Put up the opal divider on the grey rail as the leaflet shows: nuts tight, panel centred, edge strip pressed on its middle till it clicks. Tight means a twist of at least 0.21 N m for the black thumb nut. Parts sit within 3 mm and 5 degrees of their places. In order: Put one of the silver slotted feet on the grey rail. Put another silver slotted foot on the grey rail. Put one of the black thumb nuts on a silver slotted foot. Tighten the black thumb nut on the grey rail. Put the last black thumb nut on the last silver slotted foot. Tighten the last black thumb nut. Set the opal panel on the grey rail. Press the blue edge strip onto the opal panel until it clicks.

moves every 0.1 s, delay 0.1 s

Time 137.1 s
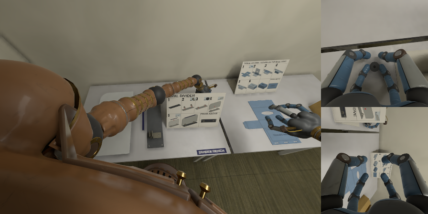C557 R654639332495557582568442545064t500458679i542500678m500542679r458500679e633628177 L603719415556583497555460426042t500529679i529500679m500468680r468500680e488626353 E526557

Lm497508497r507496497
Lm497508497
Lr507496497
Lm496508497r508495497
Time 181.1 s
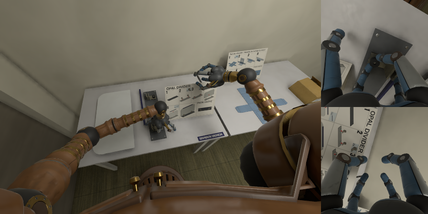C557 R565639408447557562527442577064t500458679i542500678m500542679r458500679e641628271 L496718351500600500477500403023t500520678i616500677m498478679r385500677e403644304 E489556

L502498498500510500500t498475483m508539472
L502498498500510500500t498475484
L502498498500509499500t498475484
L502498498500506499500t498475484
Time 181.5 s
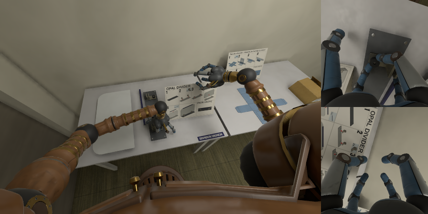C557 R565640408447557562527442577064t500458679i542500678m500542679r458500679e640628271 L496718351499600500463500407023t500520678i616500677m498478679r385500677e402641306 E489556

Lt498475483m508539472
Lt498475483
Lt498475484
Lt499494494m504516490
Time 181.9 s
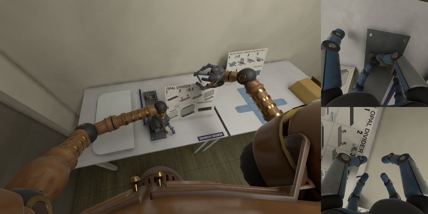C557 R565640408447557562527442577064t500458679i542500678m500542679r458500679e640628271 L496718351500600500458500409023t500520678i616500677m499478679r385500677e402641307 E489556

Lt500509498m500493500
Lt500509498
L501498497t500510498m501493500
Lt500507501m501492500
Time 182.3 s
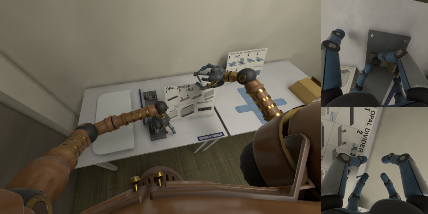C557 R564640408447557562527442577064t500458679i542500678m500542679r458500679e640628271 L496717351500600500458500409036t500529676i616500677m499473678r385500677e402641307 E489556

Lt500503503m501494501
Lt500500503m501497501
hold
Lt500499501
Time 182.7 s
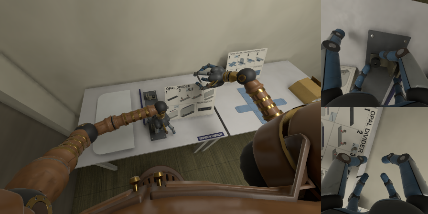C557 R564640408447557562527442577064t500458679i542500678m500542679r458500679e640628271 L496717351500600500458500409046t500533678i616500677m500467679r385500677e402641307 E489556

hold
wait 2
L498499499500485500500t500499500i530500480m500501500r469500480
L497499500500470500500t500496499i529500482m500506498r471500482e506514487
L497499500500465500500t500499500i524500484m500501500r477500484
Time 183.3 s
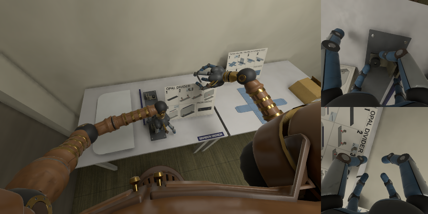C557 R564640408447557562527442577064t500458679i542500678m500542679r458500679e640628271 L496717351500600500466500406045t500532679i622500673m500468679r377500673e402642305 E489556

L498499499500465500500
L500500498500465500500e512515484
L500500499500466501500
L499500499500466501500
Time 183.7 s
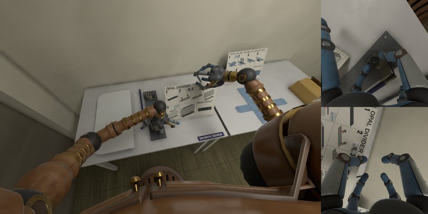C556 R564639408447557562527442577064t500458679i542500678m500542679r458500679e640628272 L495717351501600499520499402042t500531679i646500658m500469679r355500658e406650298 E489556

L499500499501468500500e512513485
L499499499501480500500
hold
hold
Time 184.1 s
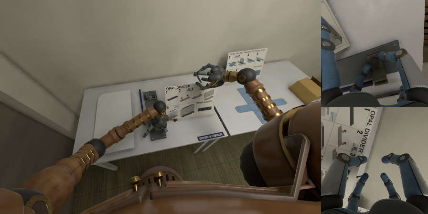C556 R564640408447557562527442577064t500458679i542500678m500542679r458500679e640628272 L495717351500600499560499420042t500531679i645500658m500469679r355500658e410655291 E489556

Lt500497500m500503500
Lt500495500m500505500
Lt500495500m500505500
Lt500495500m500505500
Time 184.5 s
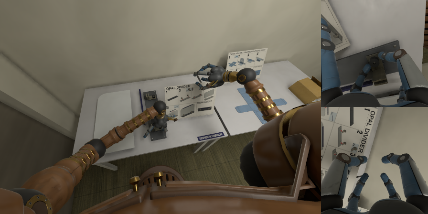C556 R564640408447557562527442577064t500458679i542500678m500542679r458500679e640628272 L495717351500600499560499420036t500527679i645500658m500472679r355500658e410655291 E489556

Lt500495500m500505500
Lt500495500m500506500
Lt500495500m500500499
Lt500494497i500501500m500510495r501500501
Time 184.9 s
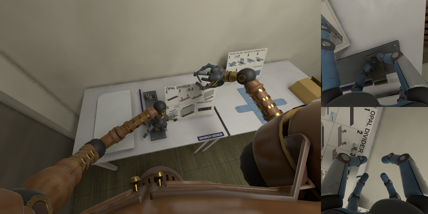C556 R564640408447557562527442577064t500458679i542500678m500542679r458500679e640628272 L495717351500600500560499420028t500523679i645500658m500475680r355500658e410655291 E489556

Lt500485490i497500503m500525485r505500504
Lt500476484i493500506m500538475r508500506
Lt500474483i490500508m500539473r508500506
Li492500507r508500506
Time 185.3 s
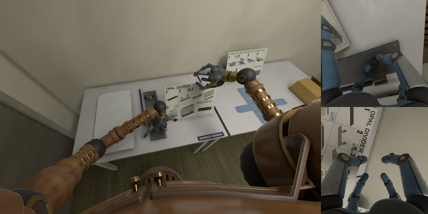C556 R564640408447557562527442577064t500458679i542500678m500542679r458500679e640628272 L495718351500600499560499420024t500520678i639500664m500477678r362500663e410655291 E489556

Li492500506r508500505
Li493500505m499538474r508500505
Lr508500505
hold
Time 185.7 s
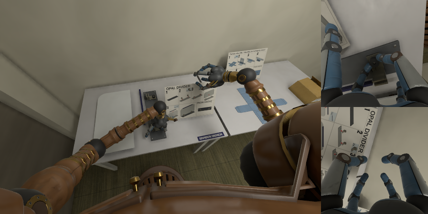C556 R564640408447557562527442577064t500458679i542500678m500542679r458500679e640628272 L495718351500600500560500420023t500520678i629500671m500477678r370500669e410655291 E489556

Lr506500504
Lr507500504
Lr507500504
Lr507500504
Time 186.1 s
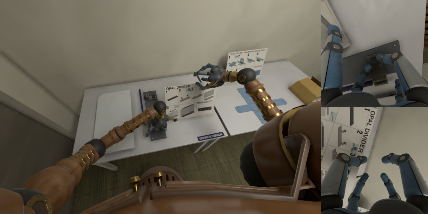C556 R564640408447557562527442577064t500458679i542500678m500542679r458500679e640628272 L495718351500600500560499420023t500520678i627500672m500477678r378500674e410655291 E489556

hold
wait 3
L500497498
hold
hold
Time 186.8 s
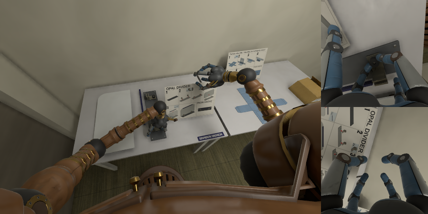C557 R564640408447557562527442577064t500458679i542500678m500542679r458500679e640628271 L495718351500600500560500420023t500520678i627500672m500477678r383500677e410655291 E489556

L499497498500504500500
L500497498500508500500
L500497498500510500500
L499497498500511500500m502538474r501500500
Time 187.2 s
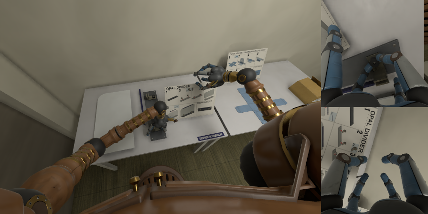C557 R564640408447557562527442577064t500458679i542500678m500542679r458500679e640628271 L495718351500600500552500414023t500520678i627500672m497477678r383500677e409654292 E489556

L499497498500511500500
L499497498500510500500m505538474
L499497498500510499500
L500497498500510499500e496493510
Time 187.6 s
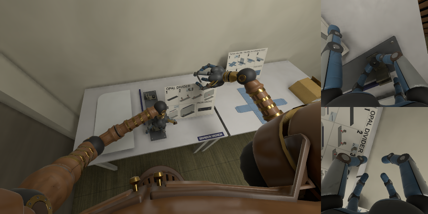C557 R564640408447557562527442577064t500458679i542500678m500542679r458500679e640628271 L496718351500600500539500408023t500520678i627500672m497477678r385500677e408653294 E489556

L500497499500511500500
L500497499500511500500
L500497498500510500500
L500497498500510500500t499476484m507538474
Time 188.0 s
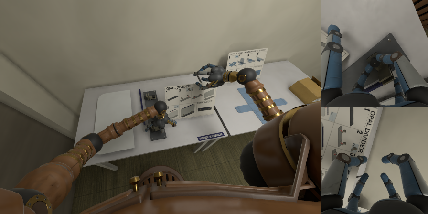C557 R564639408447557562527442577064t500458679i542500678m500542679r458500679e640628271 L496717351500600500524500403023t500520678i627500672m496477678r385500677e406650297 E489556

L500497498500510500500
L500497498500510500500t499476484m508538473
L500497498500511499500
L501497499500510499500
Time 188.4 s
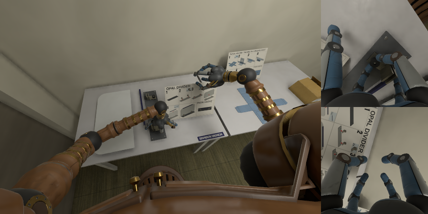C557 R564639408447557562527442577064t500458679i542500678m500542679r458500679e640628271 L496717351500600500509500400023t500520678i627500672m496477678r385500677e405648299 E489556

L501497499500506500500t499476484m510538473
hold
Lt499476484
Lt499476484m512538473
L500497498500501500500t498476484
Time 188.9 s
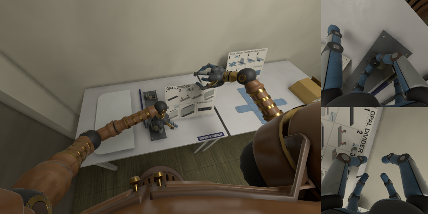C557 R564639408447557562527442577064t500458679i542500678m500542679r458500679e640628271 L496717351500600500502500400023t500520678i627500672m495478678r385500677e405647300 E489556

L500497498500504499500t498476484
L500497498500508499500t498476484m512538473
L500497498500509500500t498476484
L501497498500509500500t498476484m513538473e499492510
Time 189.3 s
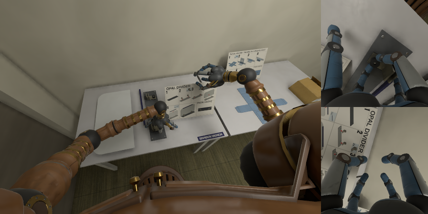C557 R564639408447557562527442577064t500458679i542500678m500542679r458500679e640628271 L496717351500600500496500400023t500520678i627500672m496478678r385500677e404647301 E489556

L501497498500510500500t498476484
L501497498500510499500t498476484
L501497498500509499500t497476484
L500497498500509500500t498476484m514538473
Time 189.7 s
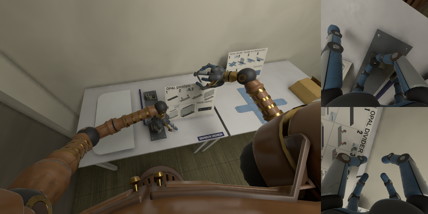C557 R564639408447557562527442577064t500458679i542500678m500542679r458500679e640628271 L496717351500600500482500402023t500520678i627500672m496478678r385500677e403644303 E489556

L501497498500506500500t497476484
Lt497476484
Lt497476484
Lt497476484m515538473
Lt497476484
L500497498500505500500t497476484
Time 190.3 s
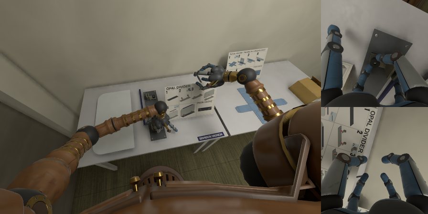C557 R564639408447557562527442577064t500458679i542500678m500542679r458500679e640628271 L496717351500600500475500403023t500520678i627500672m496478678r385500677e403643304 E489556

L500497498500509500500t497476484
L501497498500510499500t497476484
L501497498500509499500t496476484m514538473
L500497498500510500500t497476484
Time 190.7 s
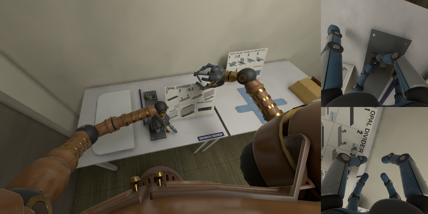C557 R564639408447557562527442577064t500458679i542500678m500542679r458500679e640628271 L496717351500600500466500406023t500520678i627500672m497478678r385500677e402642305 E489556

L500497498500510500500t497476484
Lt497476484m515538473
Lt496475484
Lt496475484
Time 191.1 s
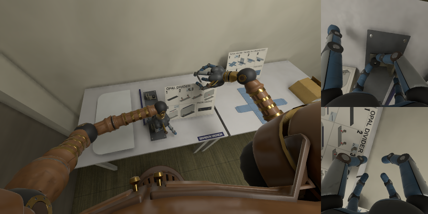C557 R564639408447557562527442577064t500458679i542500678m500542679r458500679e640628271 L496717351500600500456500410023t500520678i627500672m497478678r385500677e401641307 E489556

Lt496475484
Lt499495495m508514491
Lt500509498m500493500
L500498498t500509498
Lt500510498m500493500
Lt500507502m500492500
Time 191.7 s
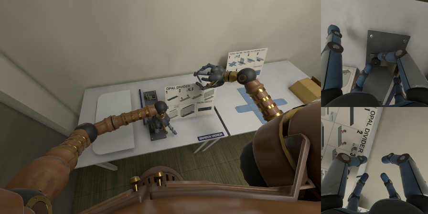C556 R564639408447557562527442577064t500458679i542500678m500542679r458500679e640628271 L496717351500600500455500411038t500530676i627500672m498472678r385500677e401640307 E489556

Lt500503503m501495501
Lt500500503
Lm502500501
hold
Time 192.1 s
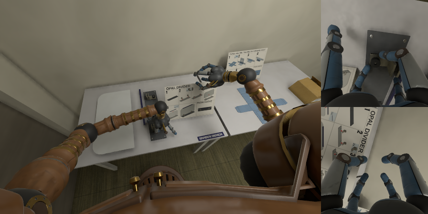C556 R564640408447557562527442577064t500458679i542500678m500542679r458500679e640628272 L496717351500600500455500411046t500533679i627500672m499467679r385500677e401640307 E489556

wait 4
L499500499
hold
hold
hold
